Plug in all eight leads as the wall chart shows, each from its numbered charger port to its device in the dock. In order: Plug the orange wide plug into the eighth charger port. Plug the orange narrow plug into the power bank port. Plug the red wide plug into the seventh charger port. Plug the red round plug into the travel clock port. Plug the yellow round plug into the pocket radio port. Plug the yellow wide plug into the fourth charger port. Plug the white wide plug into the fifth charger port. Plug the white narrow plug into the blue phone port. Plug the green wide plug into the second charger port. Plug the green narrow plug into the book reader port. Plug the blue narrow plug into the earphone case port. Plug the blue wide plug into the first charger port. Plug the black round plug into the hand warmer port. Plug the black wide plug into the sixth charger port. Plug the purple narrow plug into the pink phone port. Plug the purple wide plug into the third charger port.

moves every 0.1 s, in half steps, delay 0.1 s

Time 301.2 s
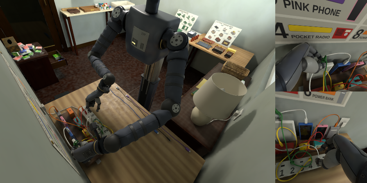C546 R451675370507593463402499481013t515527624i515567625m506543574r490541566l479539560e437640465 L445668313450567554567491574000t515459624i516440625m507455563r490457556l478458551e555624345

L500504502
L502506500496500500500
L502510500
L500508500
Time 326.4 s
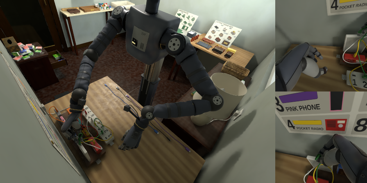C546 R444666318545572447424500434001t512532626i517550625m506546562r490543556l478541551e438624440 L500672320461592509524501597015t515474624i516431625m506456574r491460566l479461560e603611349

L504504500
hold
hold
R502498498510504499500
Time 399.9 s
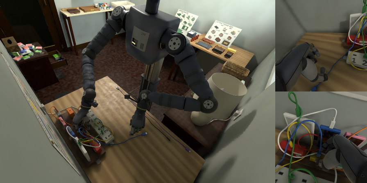C546 R440694347527590464424497435015t515526624i515568625m506543574r490541564l479539561e430630456 L511681345474596494501506600020t517477607i517428608m506456574r490459566l479461559e598615349

R494432559r500499501e452476557 L549518515505486482500i501504500
R510434561502504494500l500500499e461482555 L549520515505484482500
R524438555505508490500e473486540 L547526513505484484500t501497500i500501500
R537452540509514481500l500500498e485492519 L547534511505488486500t501499500i500501500
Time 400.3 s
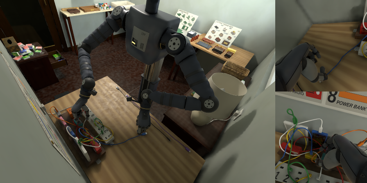C546 R439680358527589464423497436015t515526624i515568625m506543574r490540566l479539562e421625467 L523685348487599496491503600017t516477606i518433608m506456574r490459566l479461559e600615350

R544462525512518473500 L547542509503492490500t500498500i500503499m500500499r500500499l500500499
R549468519514520471500 L545548509501492492500t500497500i499500500m500501500r499500500l500500501e507504508
R553468519514522469500 L541552511502494494500t500498499i500501499m500501500l501500500e505506508
R555470520514522469500 L535548510502494494500t500499500i500499500m500500501l500500501
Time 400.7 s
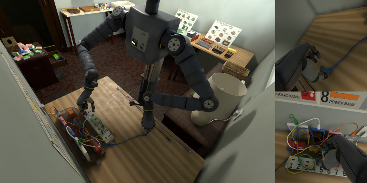C546 R448671365537587466417515447015t515526624i515568625m506543574r490540566l479539560e419625469 L533694350495600498483501599013t517474606i517435607m506457574r490459566l479461559e601616351

R553468521514522471500 L531542510502494494500i500499500
R553468521514522471500 L524534506502496496500
R553470521514522471500 L518524505r501500500
R555470518514520471500 L510512501
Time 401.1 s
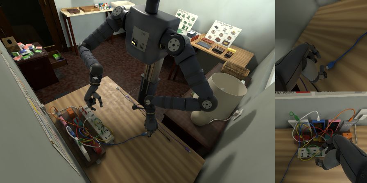C546 R460664370550580467415538464015t515526624i515568625m506543574r490540566l479539560e422627466 L539703352499600499479500598013t517473606i517434607m506457575r489459566l478461560e602618353

R553470519512520471500e515508485 L504504502500500498500
R551470521512522471500 L500500500
R547474521512520473500
R539480516511514479500
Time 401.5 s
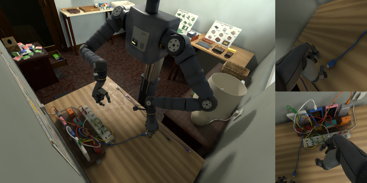C546 R471657374560572465421558482015t515526624i515568625m506543574r490540566l479539560e426629463 L541705353500600500479501598013t517473606i517434607m506457575r490459566l478461560e602619354

R527486508507510486500
R514492503
R504498502
hold
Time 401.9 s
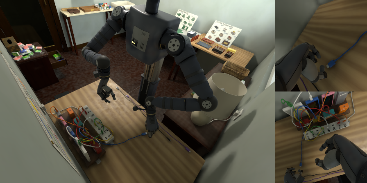C546 R478654376565567464427567492015t515526624i515568625m506543574r490540566l479539560e428631462 L541705353500600500479501598013t517473606i517434607m506457575r490459566l478461560e602619354

hold
hold
L494522504500490500500
L488542507502480500500
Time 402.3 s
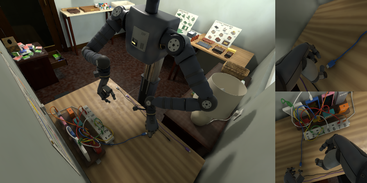C546 R478654376565567464427567492015t515526624i515568625m506543574r490540566l479539560e428631462 L541705352500600499479501598013t517473606i517434607m506457575r490459566l478461560e602619354

L487544509502480500500
L490534505500486500500
L494528504
L498524502
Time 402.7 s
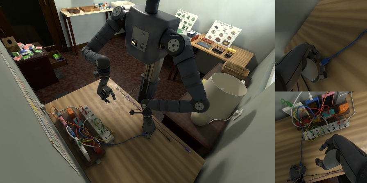C546 R478654376565567464427567492015t515526624i515568625m506543574r490540566l479539560e428631462 L538713354500600500467500594013t517473606i517434607m506457575r490459566l478461560e597626357

L502514502
L502506500
hold
hold
Lt501496500i500503501
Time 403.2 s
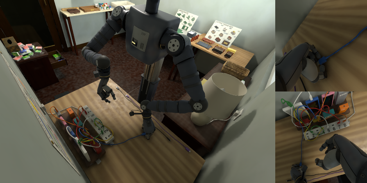C546 R478654376565567464427567492015t515526624i515568625m506543574r490540566l479539560e428631462 L538716354500600500467500594013t517473606i518434607m506457575r490459566l478461560e596628358

Lt500495500i500504501
Li500504501
Lt500497500i500505500
Li500505500
